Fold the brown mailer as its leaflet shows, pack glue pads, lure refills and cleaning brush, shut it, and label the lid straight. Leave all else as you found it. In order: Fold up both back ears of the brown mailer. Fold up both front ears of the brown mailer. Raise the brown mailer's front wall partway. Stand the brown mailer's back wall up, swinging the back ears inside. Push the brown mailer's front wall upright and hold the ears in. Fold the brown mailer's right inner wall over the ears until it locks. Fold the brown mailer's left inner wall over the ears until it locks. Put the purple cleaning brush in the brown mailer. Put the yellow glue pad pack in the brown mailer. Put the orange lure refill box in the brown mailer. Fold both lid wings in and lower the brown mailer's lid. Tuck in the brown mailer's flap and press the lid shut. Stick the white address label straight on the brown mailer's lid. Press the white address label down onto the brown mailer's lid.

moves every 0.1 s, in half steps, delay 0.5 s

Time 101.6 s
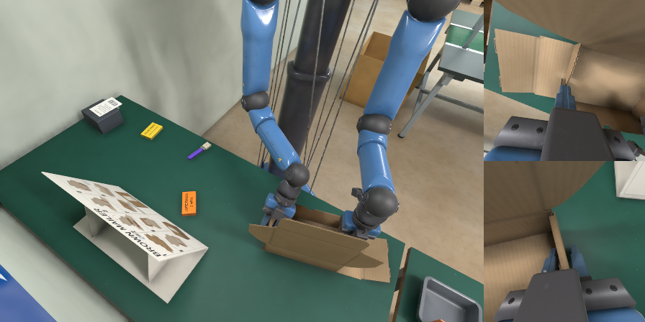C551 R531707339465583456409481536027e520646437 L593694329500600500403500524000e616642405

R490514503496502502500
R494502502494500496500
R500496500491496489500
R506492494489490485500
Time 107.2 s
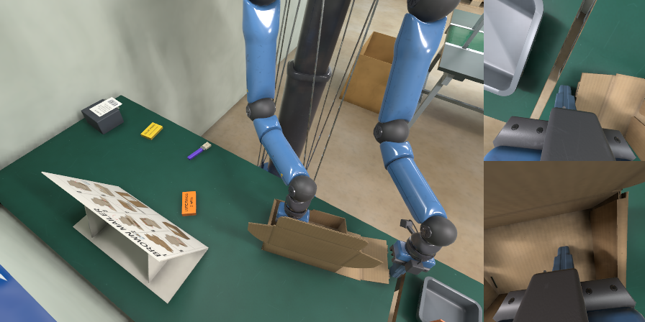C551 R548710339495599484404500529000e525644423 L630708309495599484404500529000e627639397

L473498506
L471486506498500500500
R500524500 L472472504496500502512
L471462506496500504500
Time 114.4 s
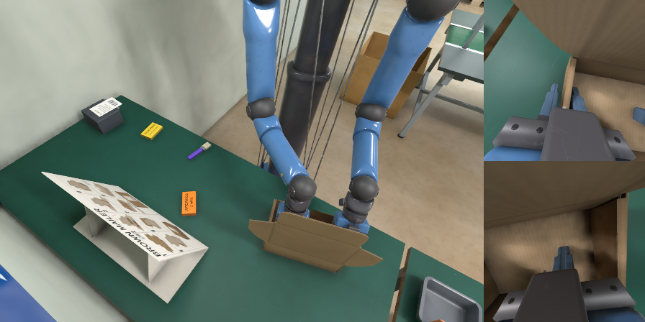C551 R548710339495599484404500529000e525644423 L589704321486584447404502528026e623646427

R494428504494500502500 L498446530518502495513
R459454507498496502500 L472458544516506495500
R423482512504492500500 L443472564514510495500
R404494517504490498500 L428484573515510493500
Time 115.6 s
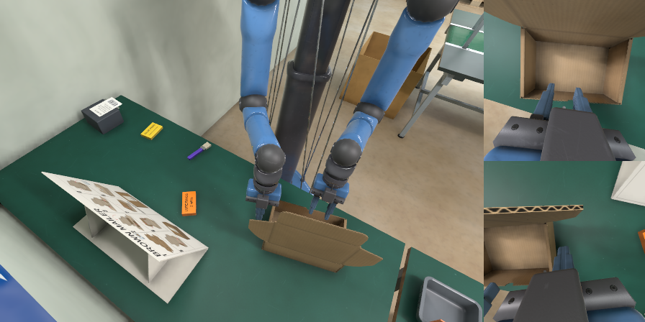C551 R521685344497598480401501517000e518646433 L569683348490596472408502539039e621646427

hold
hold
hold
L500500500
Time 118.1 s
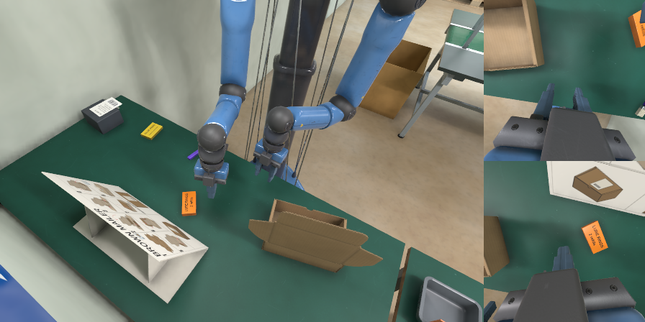C551 R483684363497599483402500518000e498646449 L527681381491599485416500554039e596645433

B478459480
B480461481
B481464482
B482467484
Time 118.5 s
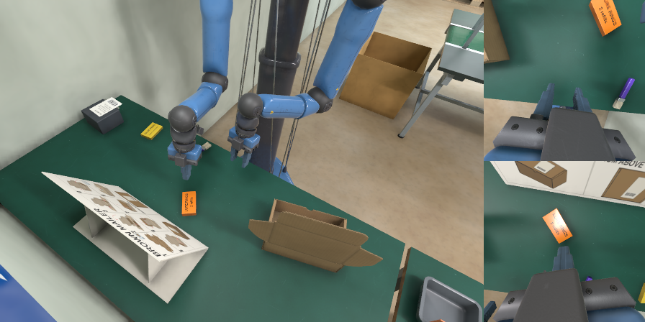C551 R460683381496599483403500524000e480646466 L505681396490598486419500559039e577645444

B485471486
B488476488
B490481490
B493487493
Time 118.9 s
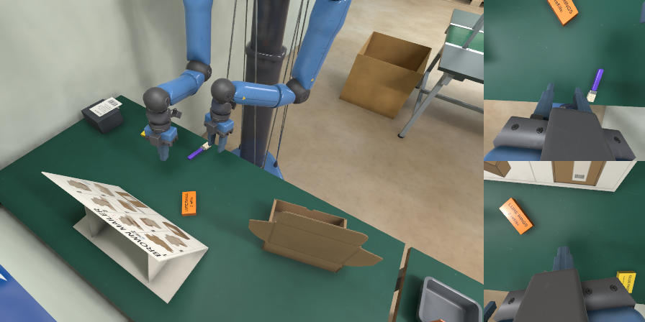C551 R438683400495598483405500530000e464646484 L484681413489598486423501564039e559645456

B496492496
hold
hold
hold
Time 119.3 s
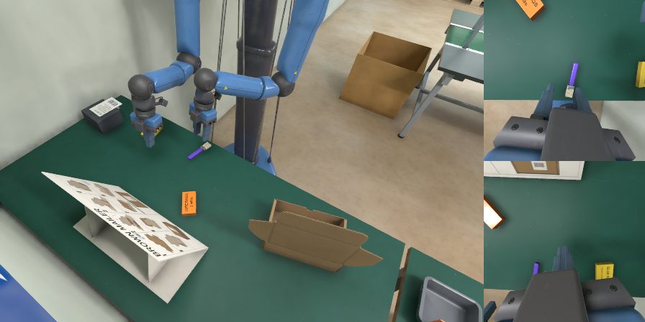C551 R423683415494598484406500534000e453646497 L470681426489598487426501567039e547645465

hold
hold
hold
L498540500
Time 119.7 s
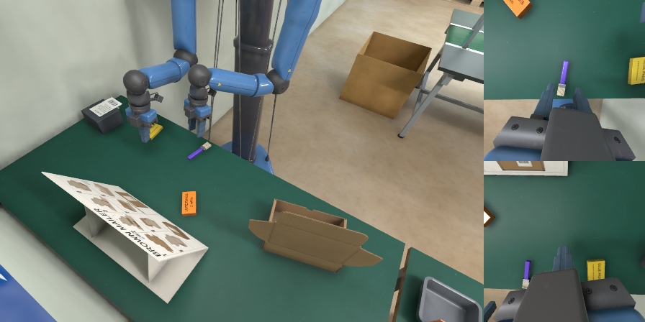C551 R419683420494598484406500535000e450646501 L466681430489598487427501568039e543645468

L498582500500498500500
L498596500
L498588498500498500500
L500554500
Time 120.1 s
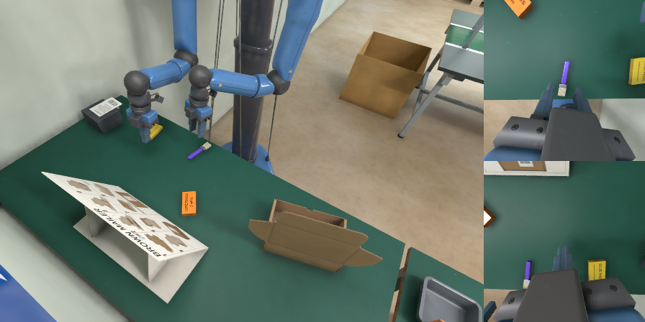C551 R420683419494599484406500535000e450646501 L466681429488598487427500568039e543645467

L500518500
hold
hold
hold
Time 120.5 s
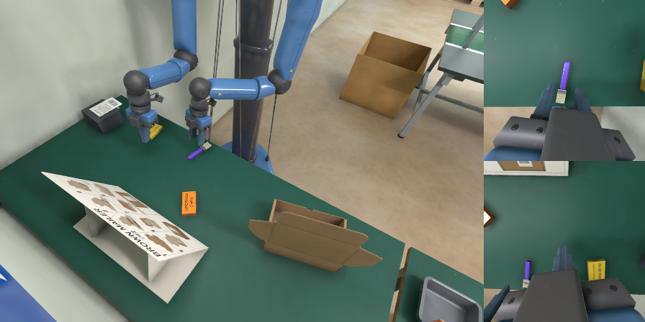C551 R419683419494599484406500535000e450646501 L465698429489599487426501568039e545646468

hold
hold
L502498500
hold
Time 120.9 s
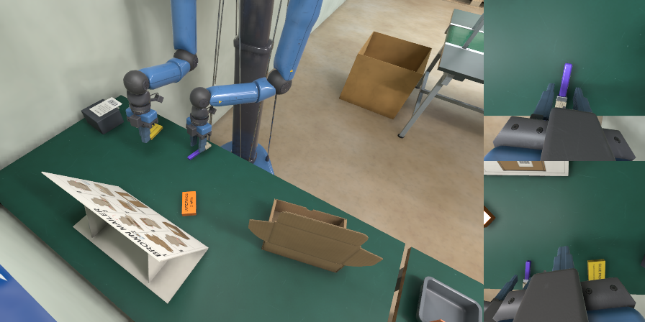C551 R419683419494599484406500535000e450646501 L465702429489599487426501567039e545646468

hold
L500500500
hold
L500506500
L500520500
L500530500
L500530500
L500522500
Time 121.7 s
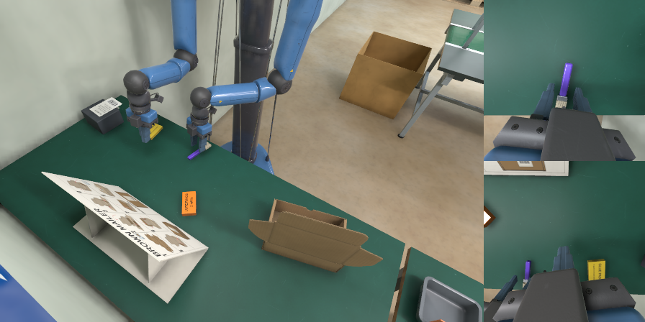C551 R419683419494599484406500535000e450646501 L466702429489599487426501567039e545646468

L500510500
hold
hold
L500500502500500500472
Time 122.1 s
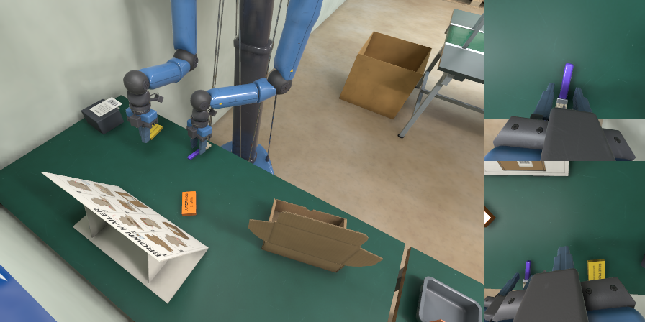C551 R419683419494599484406500535000e450646501 L466706429489599487426501567039e545646468

hold
hold
hold
hold
hold
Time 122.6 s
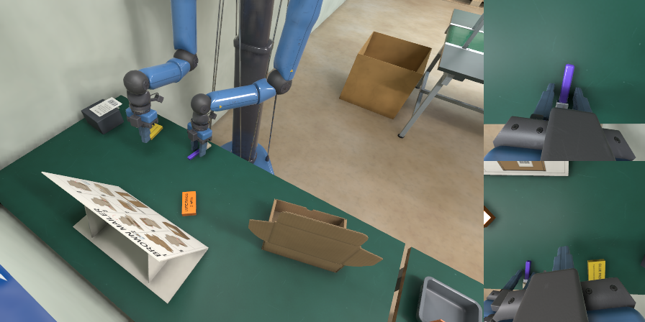C551 R419683419494599484406500535000e450646501 L465709429489599487426501567039e545646468

hold
L500498500500500500495
L500498500500500500504
hold
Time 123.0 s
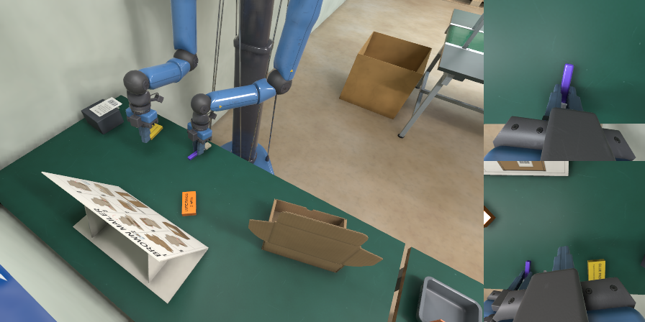C551 R419683419494599484406500535000e450646501 L465709429489599487426501567015e545646468

L500500500
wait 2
L500470500
L506444494
L534454471500496500500
L567474443500490500500
L582482430500488500500
L582482428500490500500
L582482428498490500500
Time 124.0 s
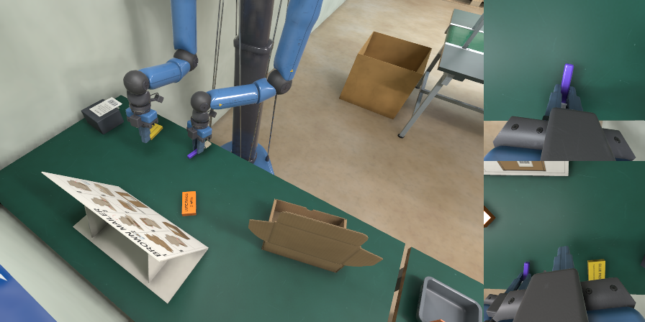C551 R419683419494599484406500535000e450646501 L465705429489598487426500567015e545646468

L582482428498488498500
L580480430500488498500
L580478430500490498500
L582480428498490498500
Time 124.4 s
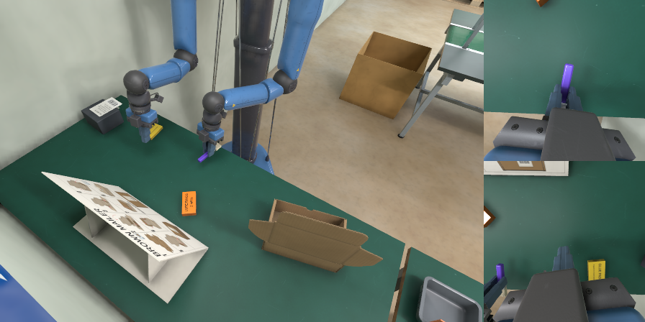C551 R419683419494599484406500535000e450646501 L480699417489599487422500562015e551646470

L582480428498490500500
L580478428500488500500
L580478428500488498500
L582480428500490498500
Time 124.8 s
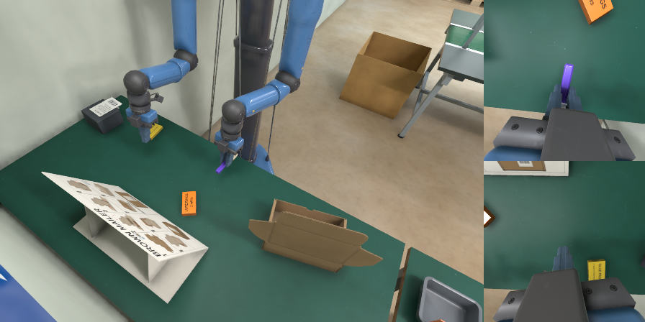C551 R419683419494599484406500535000e450646501 L497694402490599486417499556015e553646471

L582480428498490498500
L580480426498488498500
L580482426500488498500
L582482426500490500500
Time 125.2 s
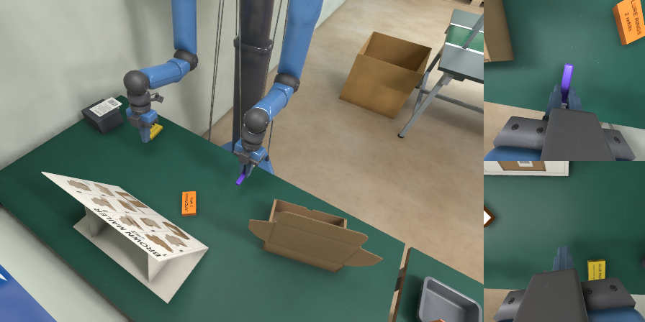C551 R419683419494599484406500535000e450646501 L515690386491599486413499549015e552646468

L582484428498490500500
L580488428498490498500
L580490428500488498500
L580492426500488500500
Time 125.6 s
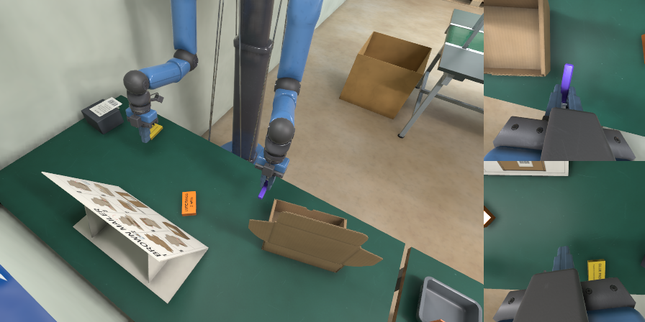C551 R419683419494599484406500535000e450646501 L533685370493599485409500542015e552645458

L576494432498490500500
L547496458
hold
hold
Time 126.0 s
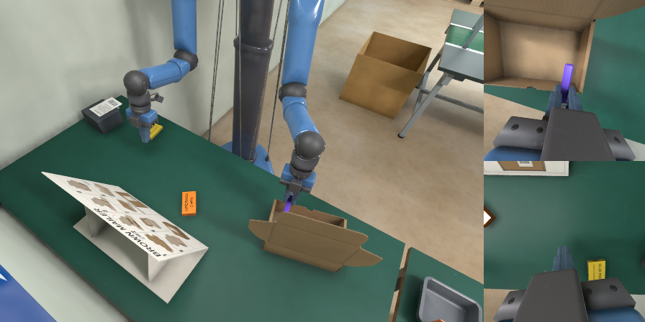C551 R419683419494599484406500535000e450646501 L551683355494599484406500535015e554642444

hold
hold
hold
L498500500
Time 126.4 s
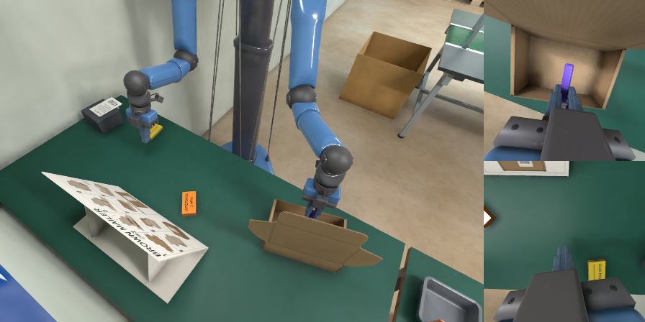C551 R420683419494599484406500535000e450646501 L564682343495599484404500529015e559636431

hold
hold
hold
L498500476
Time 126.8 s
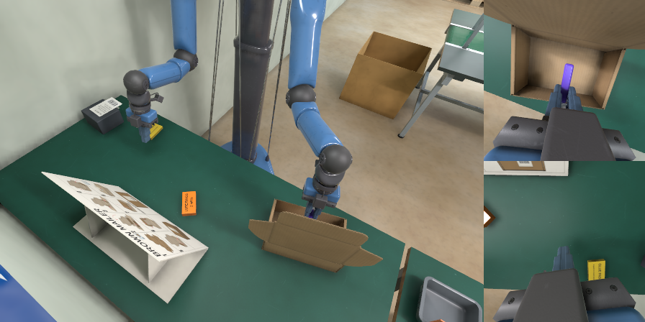C551 R419683419494599484406500535000e450646501 L564681343495598483404500529015e559636432

L498504454
L499526460
L500552480
L498564494
L500566500
